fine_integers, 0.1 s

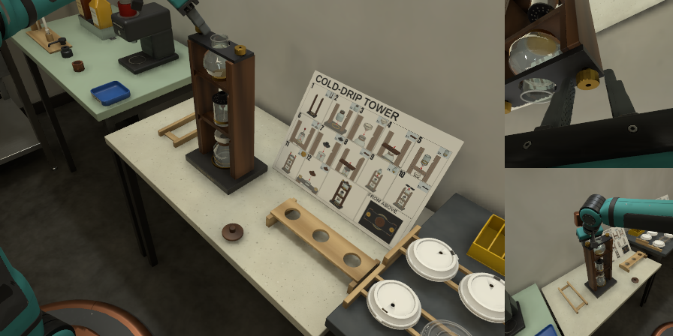R 726 -14 403, 44 -29 -85, 54 84 0, 36. Base. Camera -48 -600 804, 65 37 -67, 50 -87 0
72581,-1411,40319,7321,24971,-2126,3638,0,0,0

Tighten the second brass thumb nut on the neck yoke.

72606,-1390,40176,7901,26969,-1403,3638,-21,11,0
